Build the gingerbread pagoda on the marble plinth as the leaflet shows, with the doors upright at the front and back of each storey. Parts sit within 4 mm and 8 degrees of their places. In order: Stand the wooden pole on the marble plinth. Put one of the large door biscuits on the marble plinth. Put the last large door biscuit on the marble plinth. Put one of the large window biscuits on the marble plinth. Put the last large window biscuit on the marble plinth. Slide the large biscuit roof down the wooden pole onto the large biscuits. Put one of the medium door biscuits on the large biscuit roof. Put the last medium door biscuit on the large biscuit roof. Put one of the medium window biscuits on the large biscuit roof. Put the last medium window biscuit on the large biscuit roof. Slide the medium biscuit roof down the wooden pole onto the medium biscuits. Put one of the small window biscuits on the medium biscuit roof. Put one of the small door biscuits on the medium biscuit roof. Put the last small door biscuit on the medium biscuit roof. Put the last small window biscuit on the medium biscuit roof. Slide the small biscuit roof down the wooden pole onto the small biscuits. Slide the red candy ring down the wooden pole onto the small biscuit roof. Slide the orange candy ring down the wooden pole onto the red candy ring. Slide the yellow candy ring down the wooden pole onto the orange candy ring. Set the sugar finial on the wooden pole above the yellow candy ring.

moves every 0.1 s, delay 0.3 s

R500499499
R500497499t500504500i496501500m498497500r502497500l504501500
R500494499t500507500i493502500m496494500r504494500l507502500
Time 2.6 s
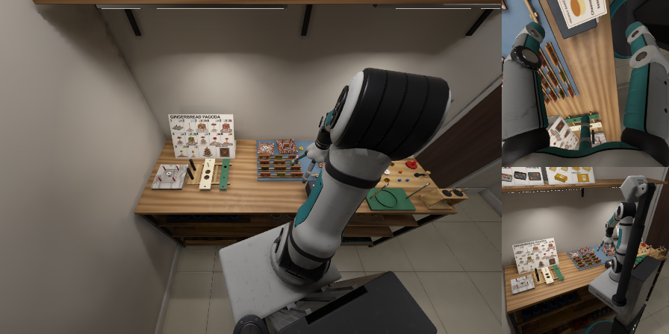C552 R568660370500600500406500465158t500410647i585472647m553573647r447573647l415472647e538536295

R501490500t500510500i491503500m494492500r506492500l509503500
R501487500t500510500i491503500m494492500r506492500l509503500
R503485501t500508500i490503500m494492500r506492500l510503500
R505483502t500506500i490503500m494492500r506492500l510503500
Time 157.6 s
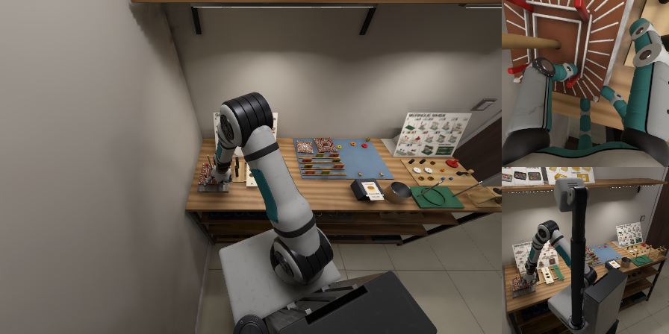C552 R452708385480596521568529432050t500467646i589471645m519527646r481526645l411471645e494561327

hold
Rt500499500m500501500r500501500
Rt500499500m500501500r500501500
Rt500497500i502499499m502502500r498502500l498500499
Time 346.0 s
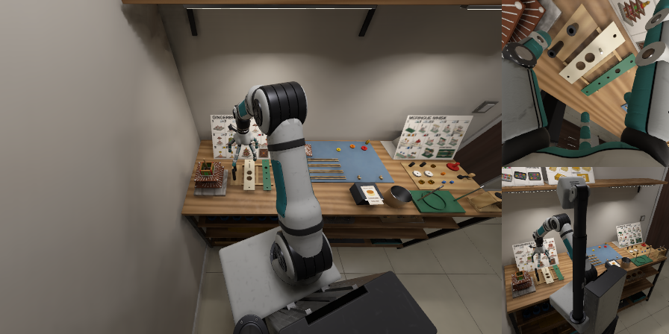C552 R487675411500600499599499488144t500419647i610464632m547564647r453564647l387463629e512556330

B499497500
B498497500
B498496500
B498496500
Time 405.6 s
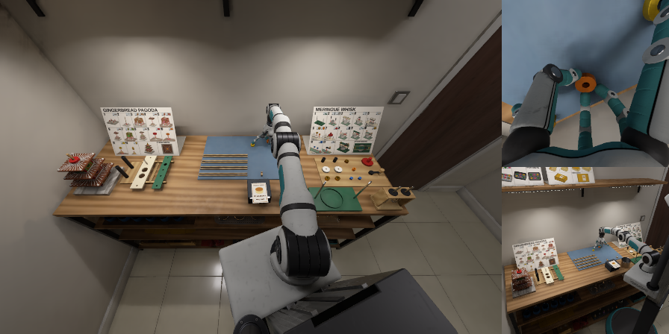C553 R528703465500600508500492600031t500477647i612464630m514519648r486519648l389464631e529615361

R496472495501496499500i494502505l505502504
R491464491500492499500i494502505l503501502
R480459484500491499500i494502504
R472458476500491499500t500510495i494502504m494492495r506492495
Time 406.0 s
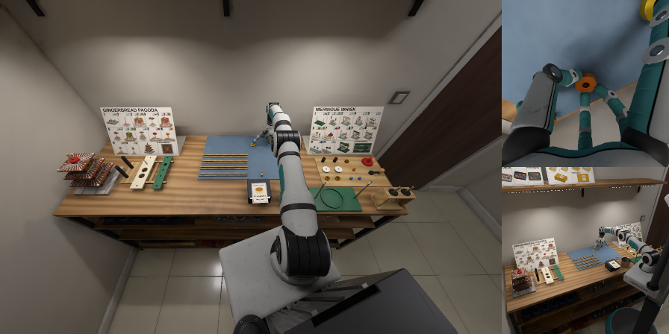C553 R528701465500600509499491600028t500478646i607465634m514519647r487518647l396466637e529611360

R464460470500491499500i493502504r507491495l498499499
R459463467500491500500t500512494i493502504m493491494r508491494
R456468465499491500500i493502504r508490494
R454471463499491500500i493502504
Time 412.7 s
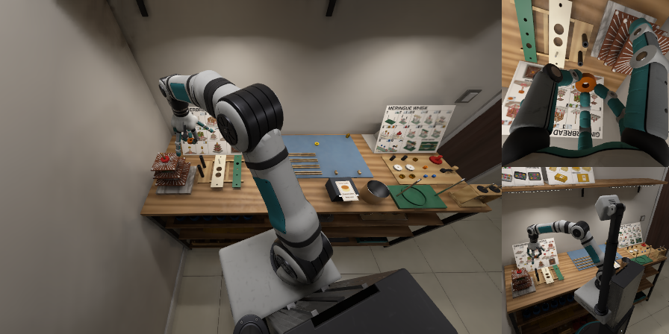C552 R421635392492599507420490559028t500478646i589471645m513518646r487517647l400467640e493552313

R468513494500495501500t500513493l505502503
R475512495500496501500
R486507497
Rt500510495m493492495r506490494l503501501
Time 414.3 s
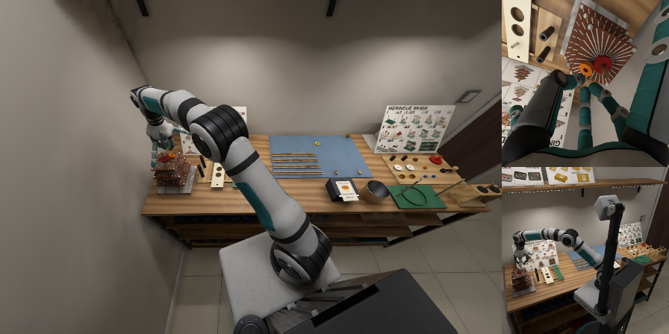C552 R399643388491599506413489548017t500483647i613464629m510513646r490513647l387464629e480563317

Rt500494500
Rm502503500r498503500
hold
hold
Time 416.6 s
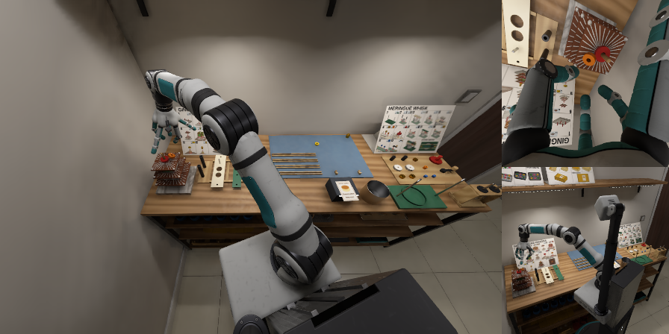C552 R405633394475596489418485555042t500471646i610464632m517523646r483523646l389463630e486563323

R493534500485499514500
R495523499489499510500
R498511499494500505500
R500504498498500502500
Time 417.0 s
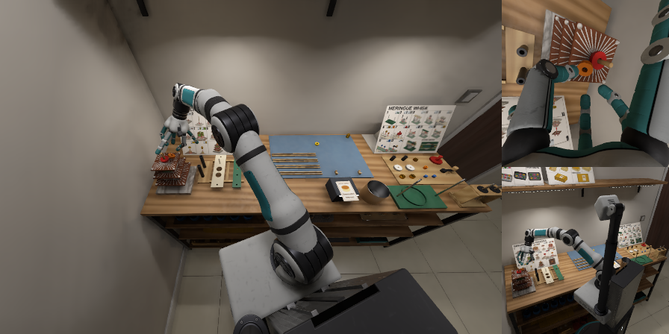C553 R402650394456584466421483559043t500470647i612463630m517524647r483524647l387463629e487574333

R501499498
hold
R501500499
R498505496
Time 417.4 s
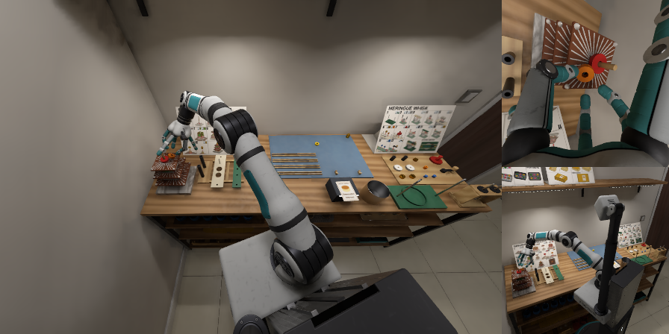C552 R400653394453579462422482560043t500470647i613463629m517524647r483524647l387463629e486577336

R495510493500501499500
R494511493
R496509494500501499500
R497507495
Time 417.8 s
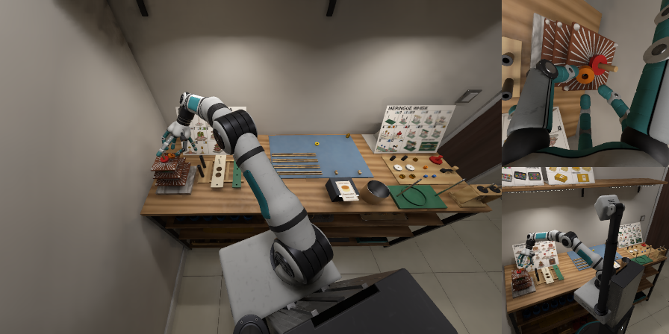C552 R399655393453580462422483560043t500470647i613463629m517524647r483524647l387463629e485578336

R498505496
hold
R501500499
hold
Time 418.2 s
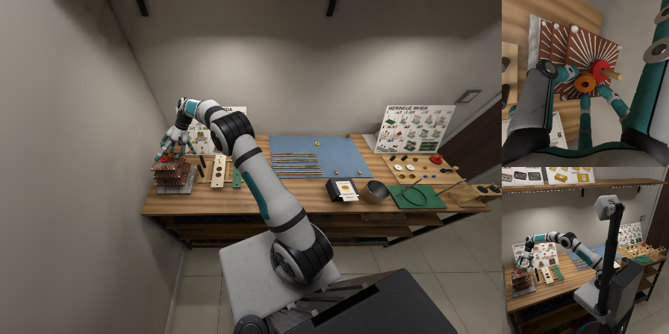C552 R397659391454580462422484561043t500470647i613463629m517524647r483524647l387463629e484578335

hold
Rt500503500m498498500r502498500
Rt500506500m496495500r504495500
Rt500506500
Rt500506499m496495499r504495499
Rt500506499m496495499r504495499
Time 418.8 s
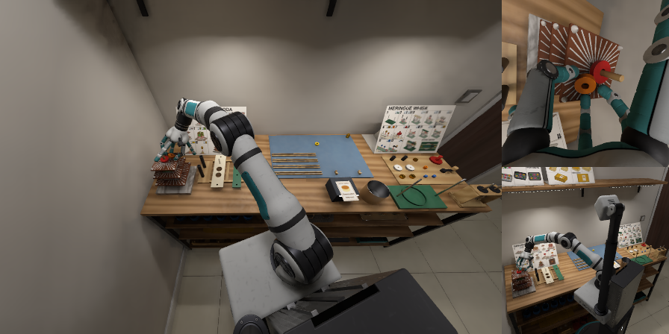C552 R397659391454580462422484561038t500473647i613463629m516522647r484522647l387463629e484579335

Rt500502499m499498499r501498499
Rt500506497i498501502m497495497r503495497l503501502
Rt500511494i494502505m494492495r506491495l506502505
Rt500514493m492490494r508490494l506502505
Ri494502505l506502505
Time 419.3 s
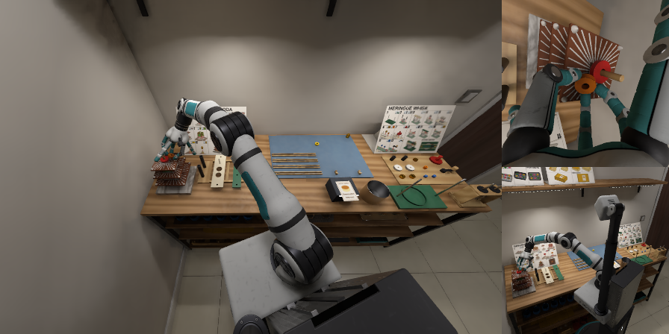C552 R397659391454580462422484561031t500477647i613463629m514519647r486519647l387463629e484579335

Ri494502505l506502505
Ri494502505l506502505
Ri494502504l506502504
R502498499i494502504l506502504
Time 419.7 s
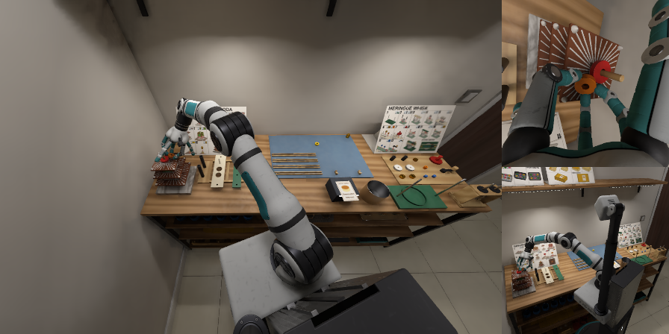C552 R397659391454580462422484561029t500478646i606465635m513518646r487518647l394465635e484579335

R504493501501500499500i494502504l506502504
R507487504503500498500i493502504l507502504
R508482506507500493500i494502503l507502504
R508480505512499488500
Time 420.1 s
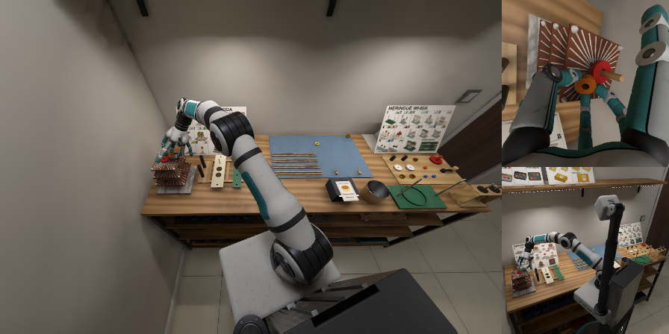C552 R397659391454580462422484561029t500478646i599468640m513518646r487518647l401468640e484578335

R503479500515498485500i496501502l505502502
R499480496516498484500
R494482492516497484500
R491483489516495484500
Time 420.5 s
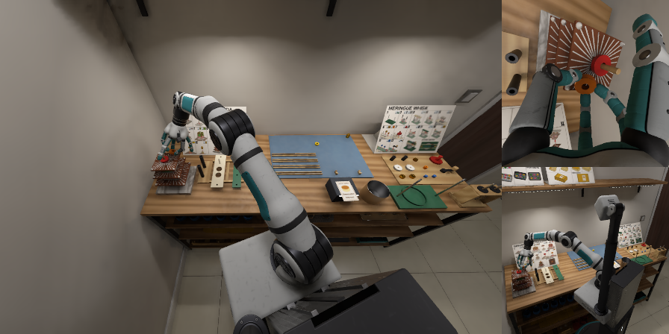C552 R400652393465589473420486558029t500478646i592470644m513518646r487518647l408470644e483573330

R490485488515495484500
R491487489513496486500
R495492493508498492500
hold
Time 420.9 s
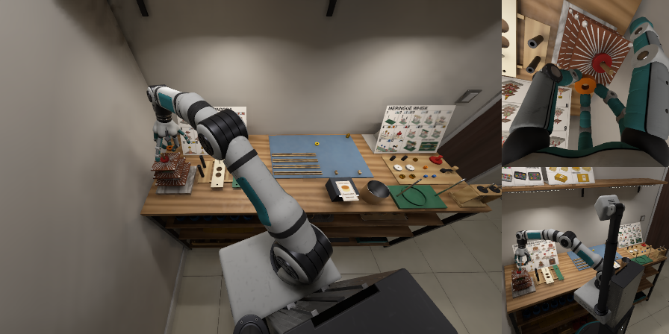C552 R397646391488599493414493551029t500478646i590470645m513518646r487518647l411471645e477571323

hold
R502499499
hold
hold
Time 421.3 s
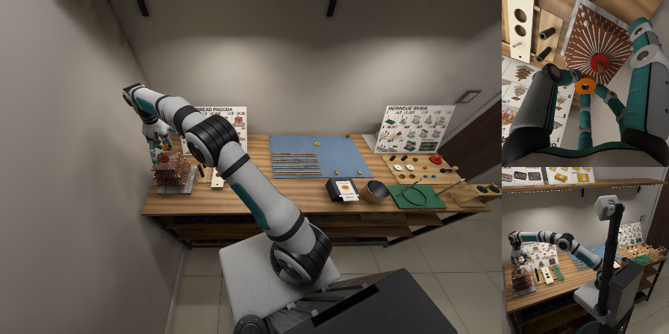C552 R396643389498600503412496548029t500478646i590470645m513518646r487518647l411471645e475571321

R502499498
R502499498
hold
hold
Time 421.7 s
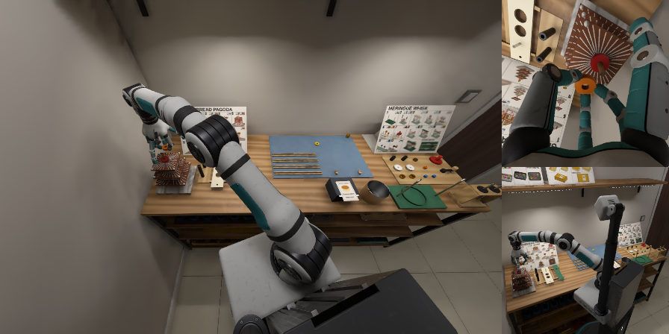C552 R396643389498600503412497548029t500478646i590470645m513518646r487518647l411471645e475571321

R494500494
R488502489
R486505487500500499500
R489506490
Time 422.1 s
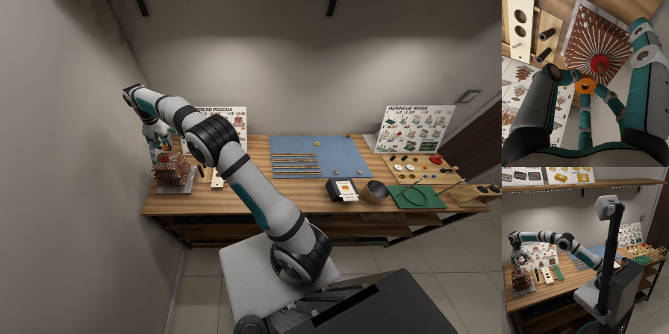C552 R394643388497600503412496548029t500478646i590470645m513518646r487518647l411471645e474572320

R494504494
hold
hold
Ri499501500m492492495r508490494
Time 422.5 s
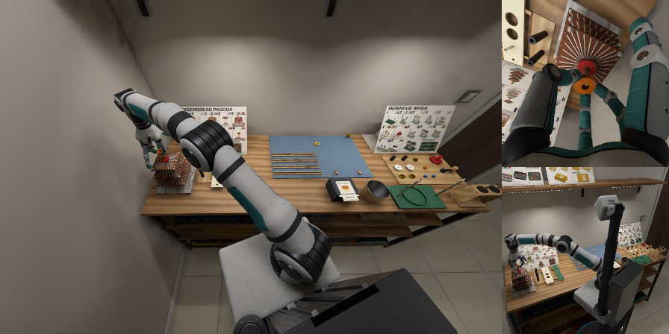C552 R389646384499600503412498548029t500478646i590470645m513518646r487518647l411471645e471575319

hold
hold
R501498500
hold
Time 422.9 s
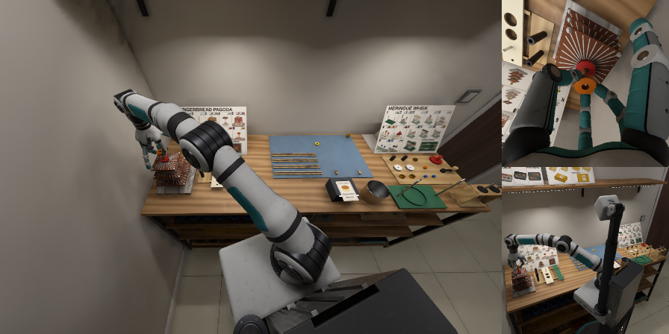C552 R389646384498600503412497548029t500478646i589471645m513518646r487518647l411471645e471575319

R502499500
hold
hold
hold
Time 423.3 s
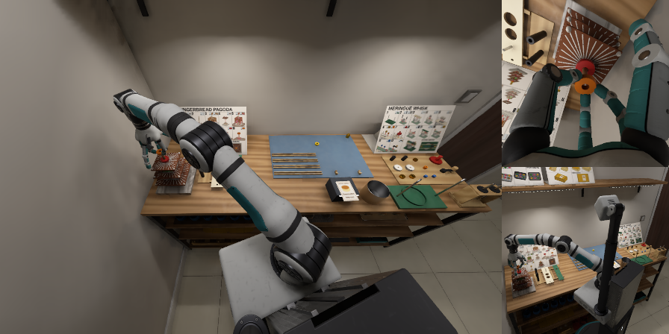C552 R389646384499600503412497548029t500478646i589471645m513518646r487518647l411471645e471575319

R502499499
R502501499
R502503499
R502505500
R502505500
R502505499
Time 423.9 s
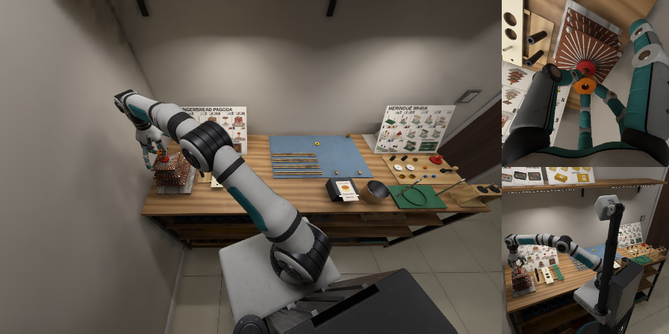C552 R389647384498600503412497548029t500478646i589471645m513518646r487518647l411471645e471575319

R502504499
R501504499
R501504499
R502504499
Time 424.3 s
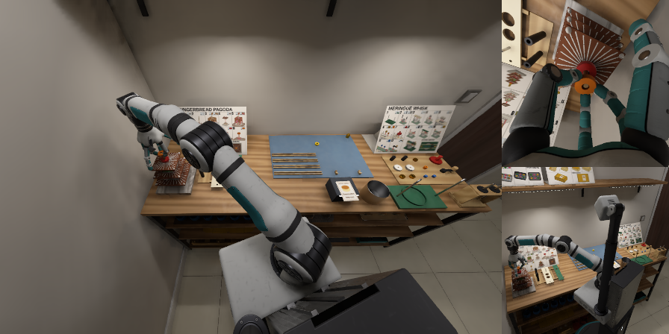C552 R390649384499600503412497548029t500478646i589471645m513518646r487518647l411471645e471575320

R502504499
R502504499
R502505499
R502504499
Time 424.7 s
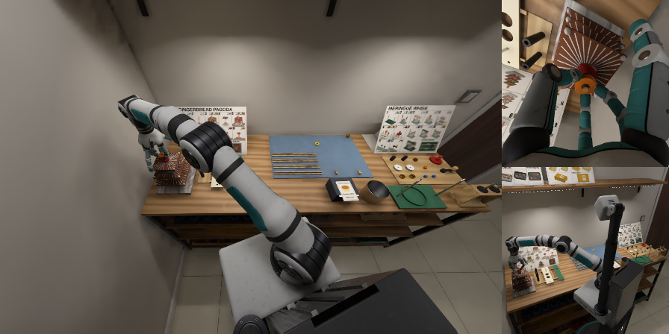C552 R390652384498600503412497548029t500478646i589471645m513518646r487518647l411471645e470576320

R502504500t500512494m493491495r509491494
R501504500
R501505499
R502504499
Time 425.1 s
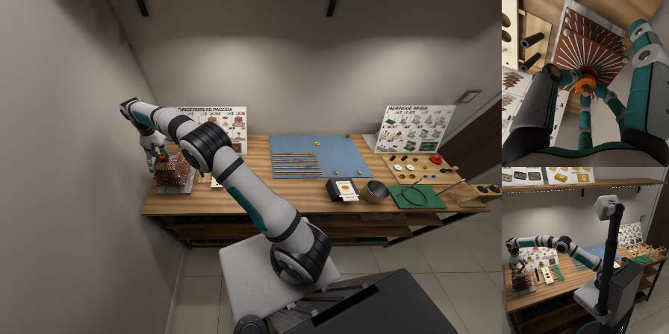C552 R390654384498600503412497548029t500478646i589471645m513518646r487518647l411471645e470576320

R502503499
hold
hold
Rt500506497m496496497r504495497
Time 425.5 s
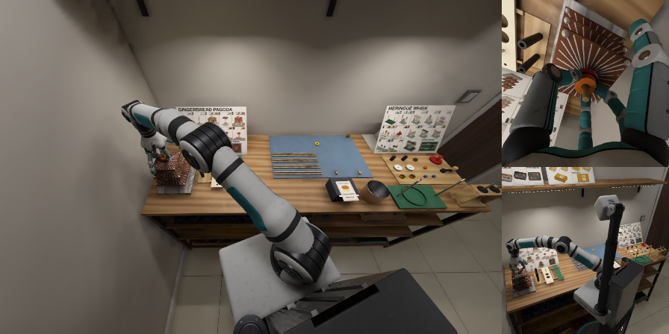C552 R390656384498600503412497548029t500478646i589471645m514518646r487518647l411471645e470576320

Rt500501500m500499500r500499500
Rt500499500m500501500r500501500
Rm501501500r500501500
Rt500499500r500501500
Rt500499500i502499499m501501500r499501500l498499499
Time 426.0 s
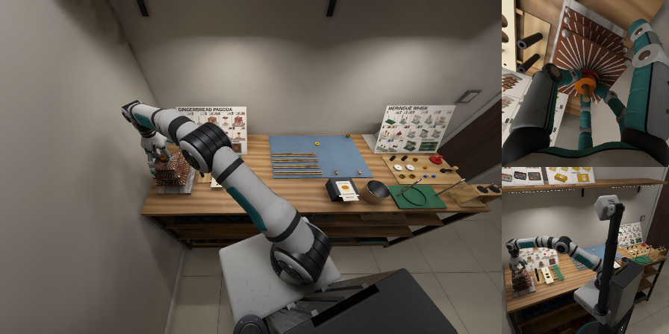C552 R389656384498600503412497548030t500477647i589471645m514518646r487519647l411471645e470577320

Rt500495499i503499499m503504500r497505499l497499499
Rt500494499i513496493m503504500r497504499l487496493
Rt500496500i516495491m502503500r497503500l484495491
Ri515495490l485495490
Ri511496491m500501500l488496491
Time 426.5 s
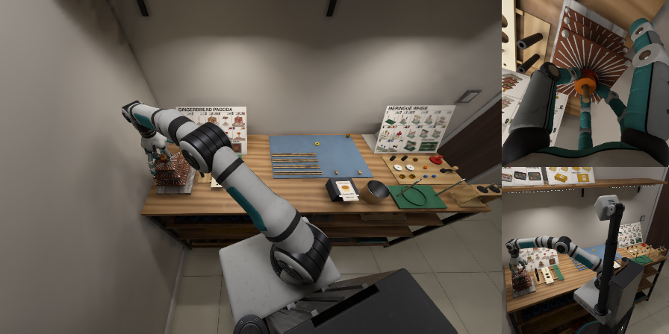C552 R390657384499600503412497548038t500473646i591470644m516521647r485522646l409470644e470577320

Ri504498496
Ri508497493l495498496
hold
Rl499500499
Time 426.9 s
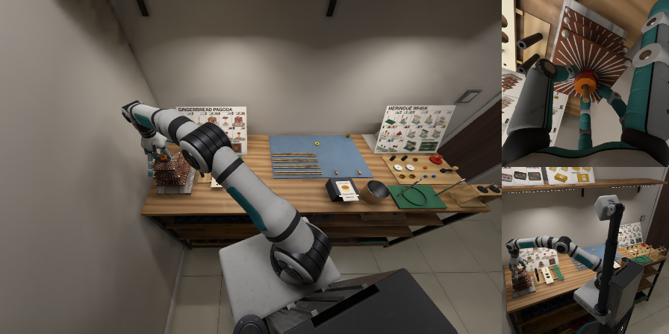C552 R390657384498600503412497548043t500470647i606465635m517524647r483524647l391464633e470577320

R502494499t500501500i503499497m499499500r501499500
R502486499t500505498i500501500m498497498r503496498l499500499
R502477499t500501500i501500499m500499500r501499500l498499498
R502470499t500503499i501500499m498497499r502497499l499500499
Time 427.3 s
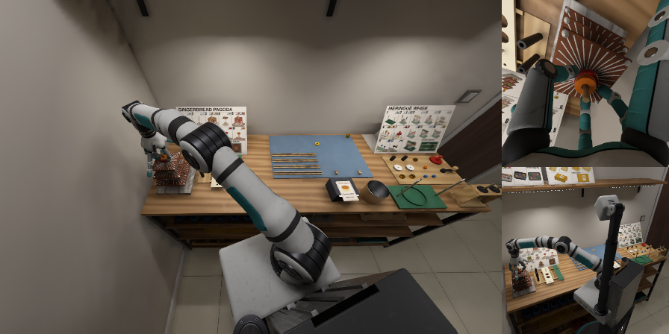C552 R390656384499600503412497548043t500470647i612463630m517524647r483524647l389464631e470576320

R508468502500501500500t500505498i498500501m497496498r503496498l502501502
R520470506500503500500t500499501i504499496m500501501r499501501l498499498
R537479511500506500500i504499496
R553489516500508500500i504499497
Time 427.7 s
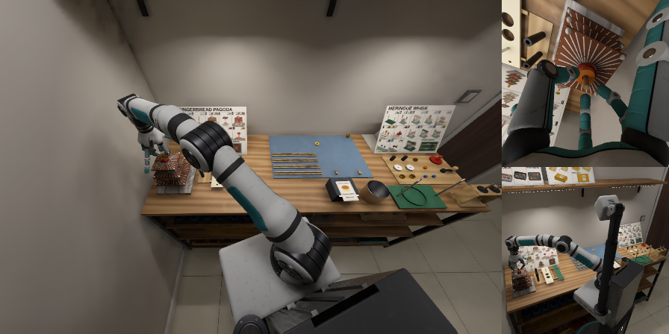C552 R390648384498600503412497548038t500473646i610464632m516522646r484522646l389464631e471575319

R562499520500510500500i504499496
R564505520500511500500
R563509520500511500500
R562510520500511500500i501499499
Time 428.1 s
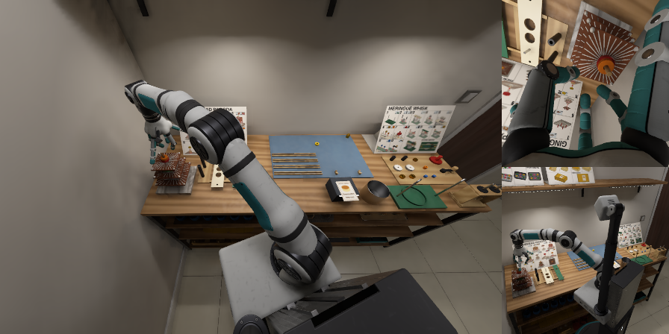C552 R407640390498600503417497556039t500472647i610465632m516522647r484522647l388463630e484561319

R562511521500512500500
R562513522500513499500
R561515522500513499500
R560516523500513500500
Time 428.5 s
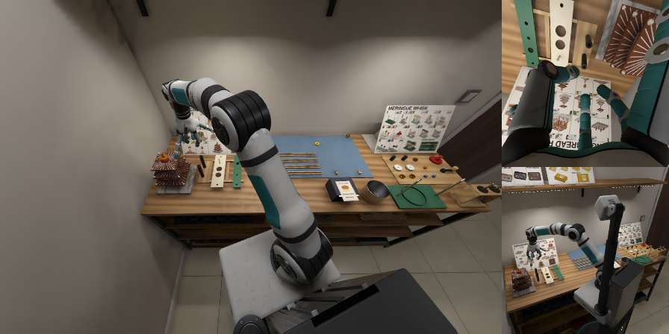C552 R433644399498600503428497569040t500472647i613463629m516523647r484522647l387463629e496554319

R559517524500513500500
R558518526500513499500
R557521527500513499500
R557522527500514500500
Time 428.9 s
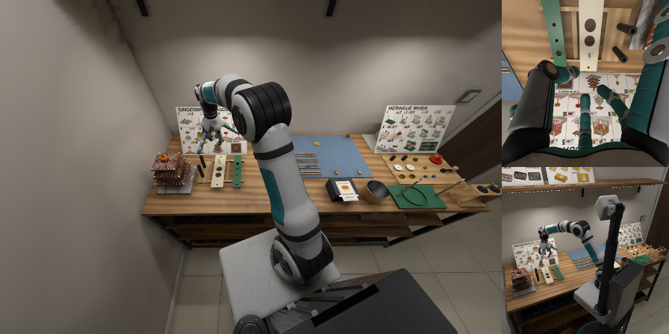C552 R458651409499600503443497582040t500472647i613463629m516523647r484522647l387463629e505553323

R557522527500514500500
R557521527500514500500
R556522527500513500500
R555522526500513500500
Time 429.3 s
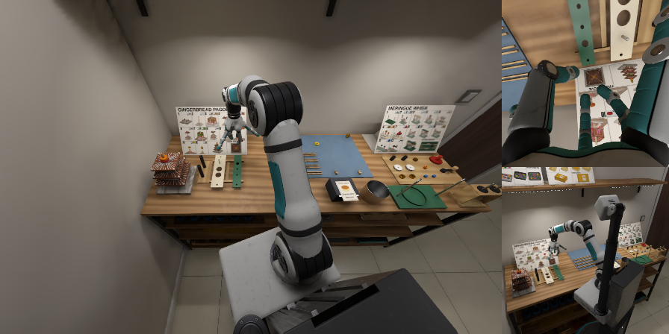C552 R479659419500600502458498591040t500472647i613463629m516523647r484522647l387463629e510556329

R553521525500513499500
R550520524500513499500
R547519522500512500500
R544518521500511500500
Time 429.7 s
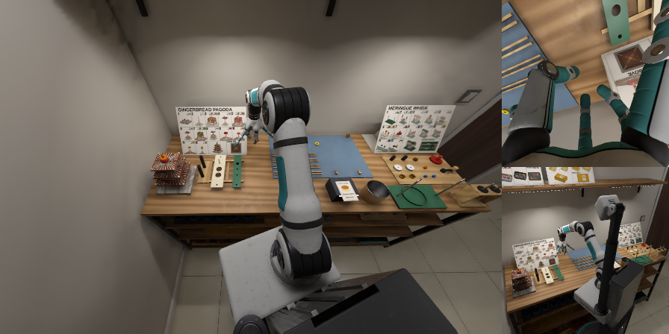C552 R506670432500600501479499598040t500472647i613463629m516523647r484522647l387463629e520566341

R541516520500510500500
R538516519500510500500
R535514517500509500500
R531513515500508500500
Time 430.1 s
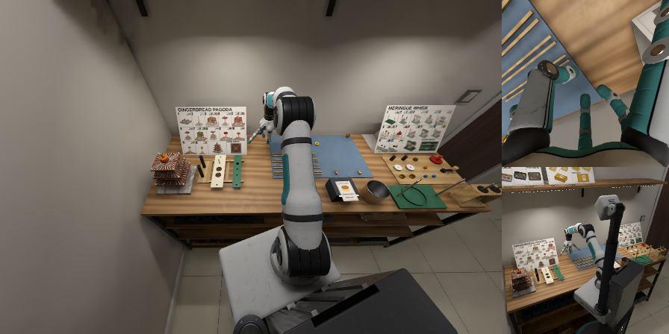C553 R525678442500600500496500600040t500472647i613463629m516523647r484522647l387463629e528577349

R522509510501505500500
R511504504
R502499500
hold
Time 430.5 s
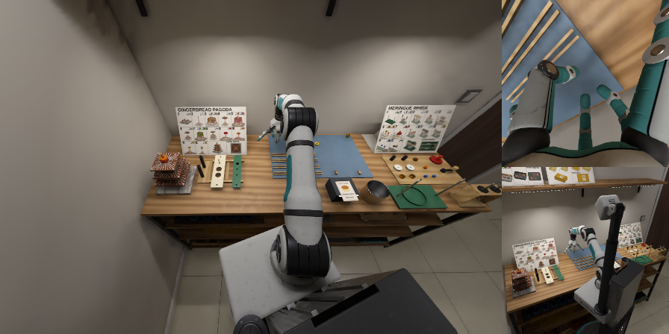C553 R538684449500600499508501600040t500472647i613463629m516523647r484522647l387463629e533586353

hold
hold
hold
R499499499
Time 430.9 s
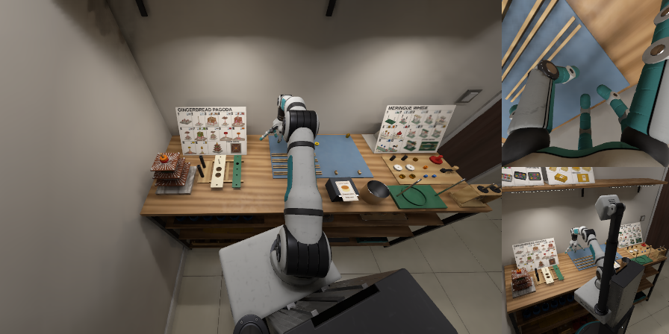C553 R540685450500600500510500600040t500472647i613463629m516523647r484522647l387463629e534588354

hold
R499499498
hold
hold
hold
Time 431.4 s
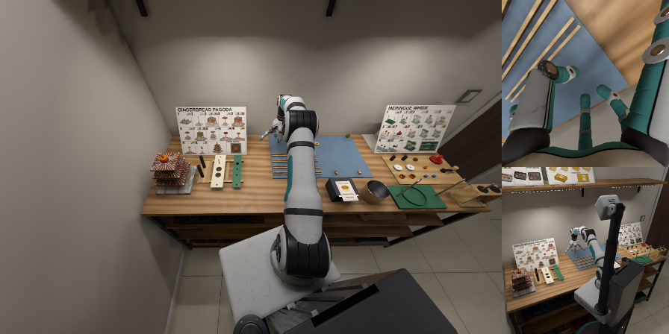C553 R540685450500600500509500600040t500472647i613463629m516523647r484522647l387463629e534587354

B498495500
B495486500
R502499499500501500500 B491475500
B488465500
B485457501
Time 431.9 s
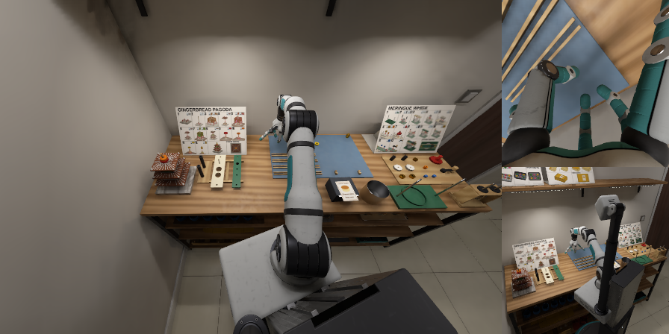C553 R541685450500600500509500600040t500472647i613463629m516523647r484522647l387463629e537587354

B484451501
R500499499 B482448500
B481446500
B481445501
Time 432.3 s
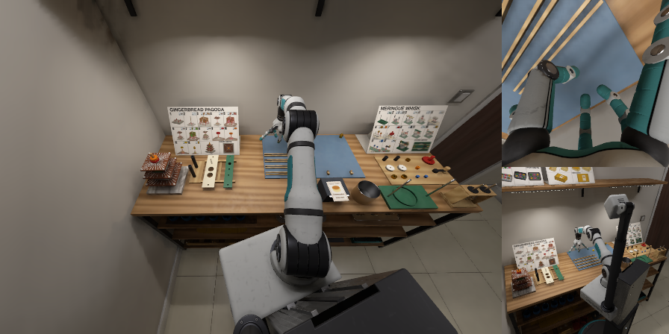C553 R541685450500600500510500599040t500472647i613463629m516523647r484522647l387463629e538587354

B482447501
B483451500
B485458500
B488465500
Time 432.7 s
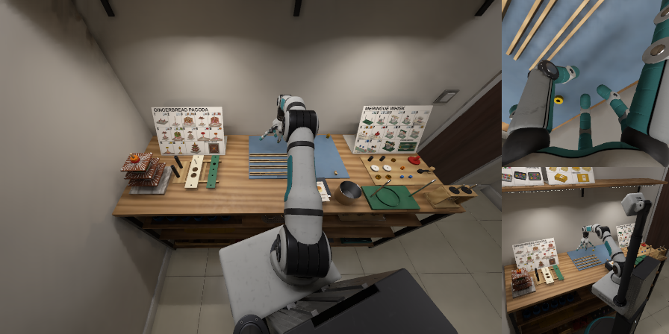C552 R540685450500600500510500599040t500472647i613463629m516523647r484522647l387463629e537587354

B491475500
B495485500
hold
hold
